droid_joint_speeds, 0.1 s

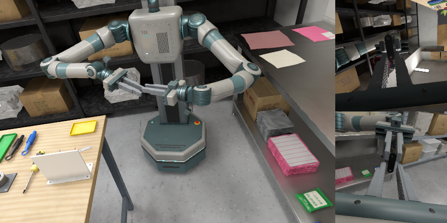R joints 75 50 -77 127 -108 23 12, 564 6 181, 31 91 -28, 95 -33 0, 25. L joints 65 39 -59 90 -30 67 -74, 574 36 204, -33 -94 -6, 94 -33 0, 15. Torso joints 636. Base. Camera 1381 311 736, -76 -18 -63, -14 98 -12

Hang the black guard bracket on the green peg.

[0.07, -0.02, -0.08, -0.04, 0.09, -0.01, -0.06, 0.81, 0.00, 0.00, 0.00, 0.00, 0.00, 0.00, 0.00, 1.00, 0.000, 0.000, 0.000, 0.00]
